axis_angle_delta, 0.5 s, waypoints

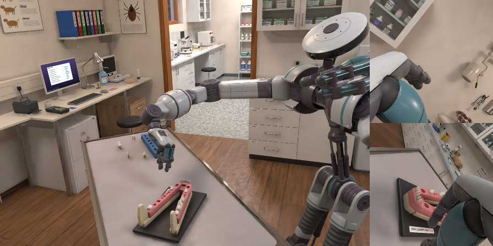R 753 -121 106, 21 28 -94, -37 91 19, 13, tips 22 34 154, 23 82 155, 9 54 93. L 548 583 599, 91 -35 -22, -39 -91 -18, 119, tips 21 14 152, 30 -130 154, 6 -130 154. Base. Camera 939 1098 740, -22 -92 -33, -97 25 -5

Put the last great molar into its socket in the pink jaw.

right position: 5.7 -16.9 0.0; rotation: -0.04 -0.11 -0.99 35.2; gripper: 1.5; thumb: 0.0 -0.1 0.0; index: 0.0 0.1 0.0; middle: 0.0 0.0 -0.1
left position: 0.0 0.0 0.0; rotation: 0.09 0.72 0.69 0.1
base: 0.0 0.0 0.0
